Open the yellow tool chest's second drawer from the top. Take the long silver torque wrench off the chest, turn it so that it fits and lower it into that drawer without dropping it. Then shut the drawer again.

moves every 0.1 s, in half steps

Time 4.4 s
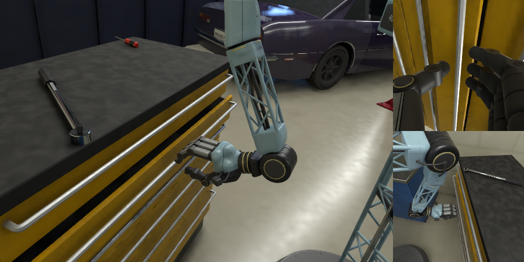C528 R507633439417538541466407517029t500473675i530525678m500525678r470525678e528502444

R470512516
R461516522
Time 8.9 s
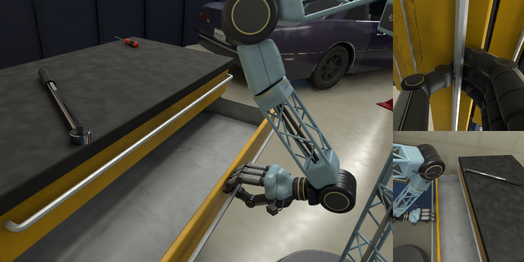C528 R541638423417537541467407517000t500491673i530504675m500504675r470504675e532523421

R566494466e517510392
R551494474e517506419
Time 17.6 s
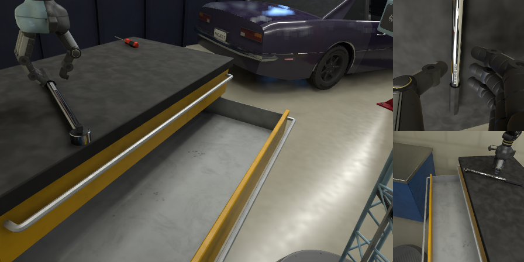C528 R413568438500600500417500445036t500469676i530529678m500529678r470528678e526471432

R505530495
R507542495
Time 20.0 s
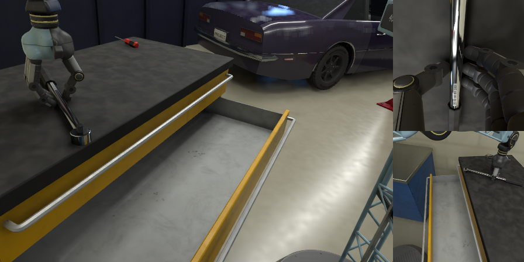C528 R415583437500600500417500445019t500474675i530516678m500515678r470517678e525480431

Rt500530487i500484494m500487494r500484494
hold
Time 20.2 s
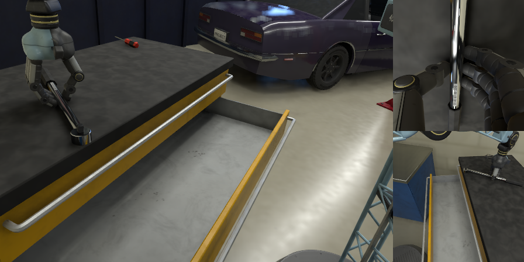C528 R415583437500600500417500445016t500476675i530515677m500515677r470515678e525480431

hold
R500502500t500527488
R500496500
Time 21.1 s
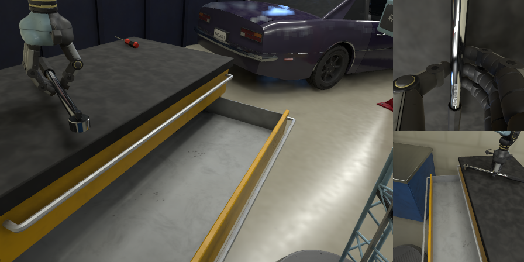C528 R416573436500600500417500445015t500477675i530515678m500515677r470515678e526467431

R529448488
R529464488
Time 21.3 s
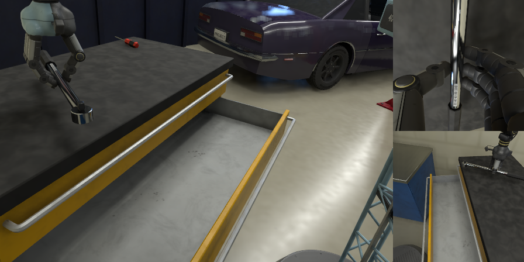C528 R418568435499600500417499445015t500477675i530515678m500515677r470515678e527458430

R521476491
R513484494
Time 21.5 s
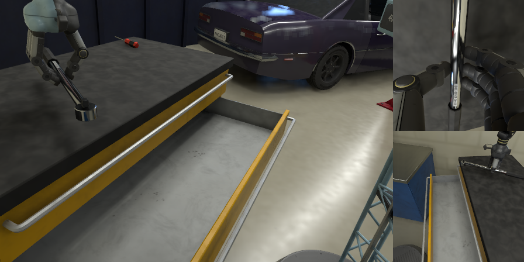C528 R420566434499600500417499444015t500477675i530515678m500515677r470515678e528453429

hold
hold
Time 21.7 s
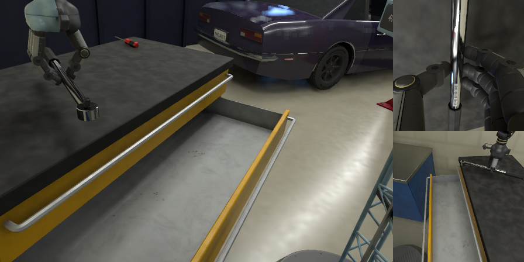C528 R421566433500600500417500445015t500477675i530515678m500515677r470515678e529452429

hold
hold
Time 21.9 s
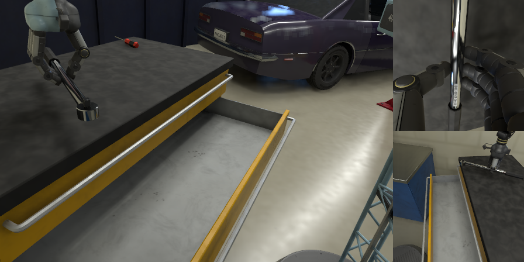C528 R421566433500600500417500445015t500477675i530515678m500515677r470515678e529452429

hold
hold
R502490500
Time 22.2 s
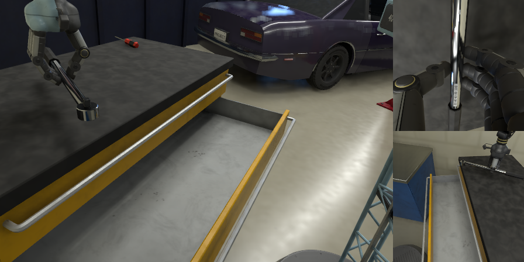C528 R421566433500600500417500445015t500477675i530515678m500515677r470515678e529452429

R504490499
hold
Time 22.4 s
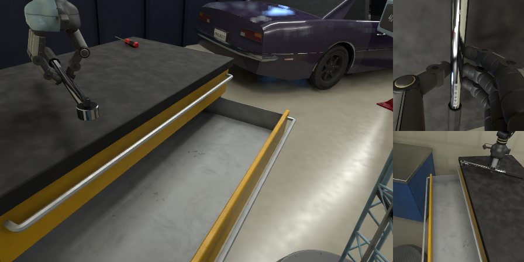C528 R421566433500600500417500445015t500477675i530515678m500515677r470515678e529452429

hold
Rt500526489i500484494m500486495r500485494
R500492502
R506490501
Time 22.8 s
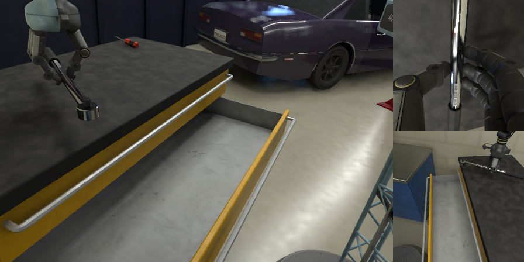C528 R421566433500600500417500445015t500477675i530515678m500515678r470515678e529452429

R514490502500504500500
R531492504500508500500
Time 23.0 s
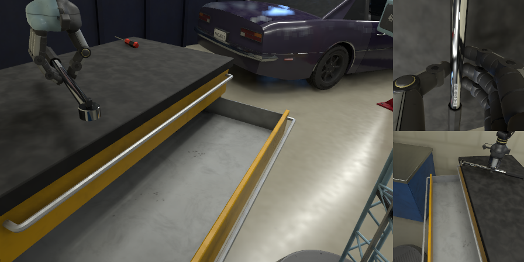C528 R422566433500600500417500445015t500477675i530515678m500515678r470515678e529450429

R547492505500514500500
R568490506500522500500
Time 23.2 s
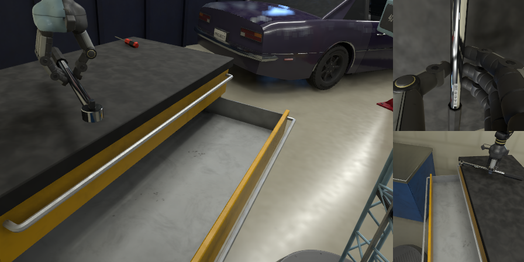C528 R425566434500600500415500448015t500477675i530515678m500515678r470515678e531444429

R588490508500528500500
R604490509500532498500e538406484
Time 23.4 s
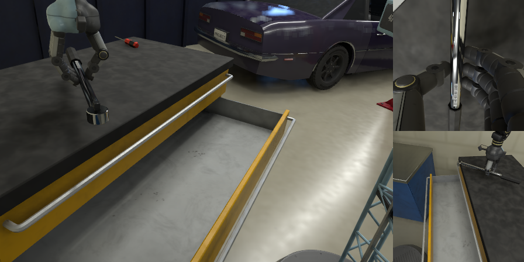C528 R435566435499600500409499458015t500477675i530515678m500515678r470515678e534435428

R611490512500534498500
R613492512500536498500
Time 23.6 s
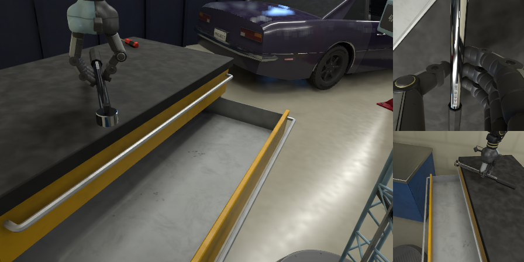C528 R444566435499600500406499466015t500476675i530515678m500515678r470515678e539425426

R615492512500536498500
R615492512500534498500
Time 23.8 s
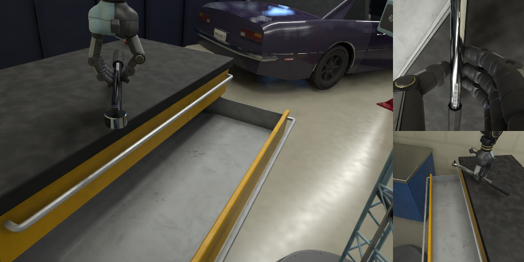C528 R458566437499600500402499482015t500477675i530515678m500515678r470515678e543417425

R613492510500534498500
R613492512500536498500
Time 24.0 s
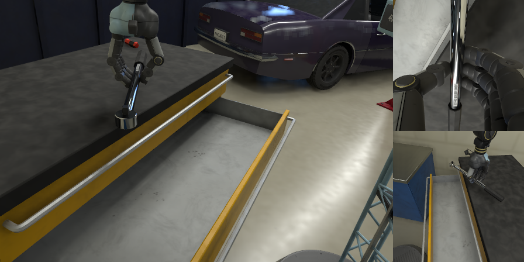C528 R470566438499600500400499494015t500477675i530515678m500515678r470515678e548410424

R613492510500536498500
R615492512499536496500
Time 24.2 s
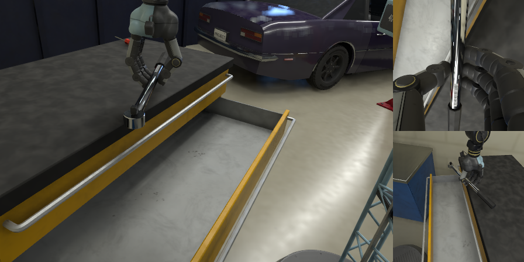C528 R479565439499600500400499504015t500477675i530515678m500515678r470515678e552404424

R615494512499534496500
R611504512500534498500
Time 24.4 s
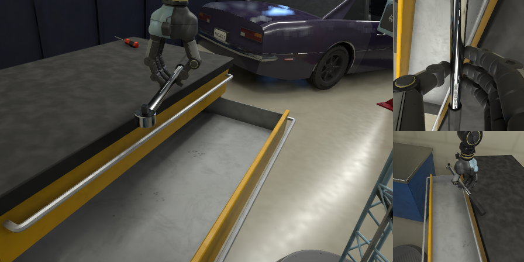C528 R491565440499600500402499517015t500477675i530515678m500515678r470515678e556399424

R609516511500534498500
R603534511500532498500
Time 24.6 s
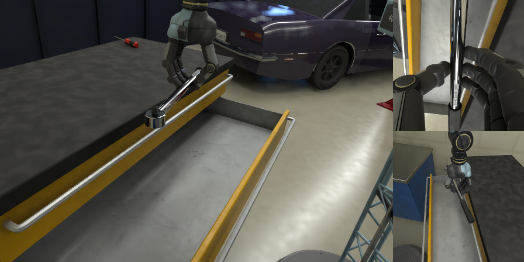C528 R505567441499600500405499532015t500477675i530515678m500515678r470515678e559396424

R591554511500526498500
R570574510500516498500
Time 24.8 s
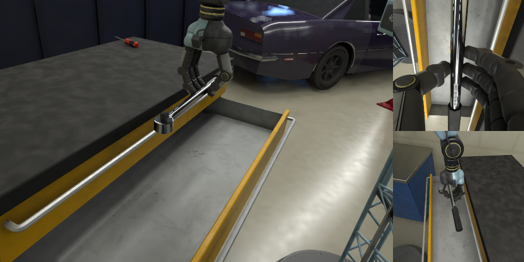C528 R513571442499600500408499540015t500476675i530515678m500515678r470515678e558397426

R548590507i500484492m500486494
R527600506500502498500
